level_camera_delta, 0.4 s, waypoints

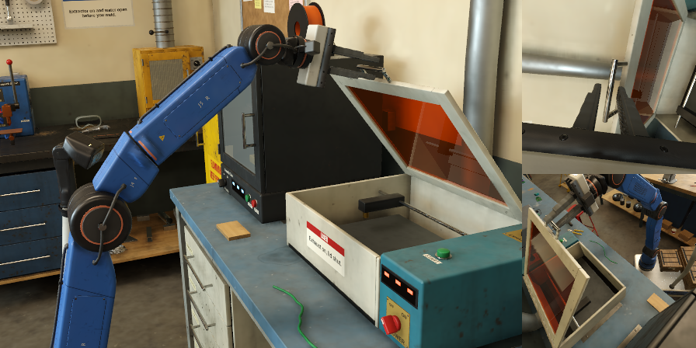R 247 129 1274, 91 24 34, -23 97 -9, 28. Camera 641, -1 28 96, 100 4 0

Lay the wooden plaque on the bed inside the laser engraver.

R459501494500499502500
